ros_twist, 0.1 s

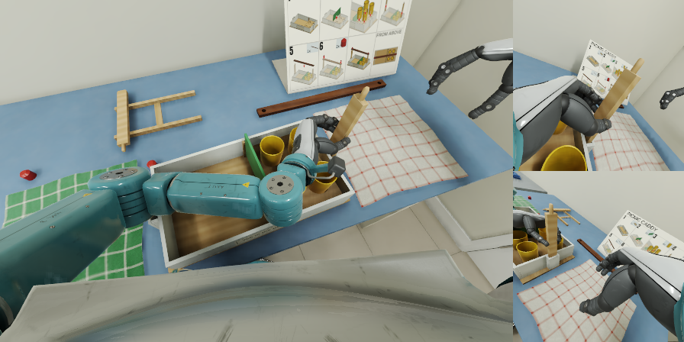R 429 -426 203, -19 29 -94, 82 57 0, 70, tips 15 4 124, 21 89 125, 4 90 125. L 410 -207 143, 28 -91 -31, -96 -28 -4, 24, tips 15 -25 124, 22 -64 125, 4 -64 125. Base. Camera 145 -5 490, 47 -4 -88, -8 -100 0

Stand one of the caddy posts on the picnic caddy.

right_twist: {linear: {x: 0.000, y: 0.000, z: 0.000}, angular: {x: 0.00, y: 0.00, z: 0.00}}
right_gripper: {position: 0.070}
right_thumb: {thumb_x: 0.000, thumb_y: 0.000, thumb_z: 0.000}
right_index: {index_x: 0.000, index_y: 0.000, index_z: 0.000}
right_middle: {middle_x: 0.000, middle_y: 0.000, middle_z: 0.000}
left_twist: {linear: {x: 0.000, y: 0.000, z: 0.000}, angular: {x: 0.00, y: 0.00, z: 0.00}}
left_gripper: {position: 0.009}
left_thumb: {thumb_x: 0.000, thumb_y: 0.000, thumb_z: 0.000}
left_index: {index_x: 0.000, index_y: 0.000, index_z: 0.000}
left_middle: {middle_x: 0.000, middle_y: 0.000, middle_z: 0.000}
cmd_vel: {linear: {x: 0.000, y: 0.000}, angular: {z: 0.00}}
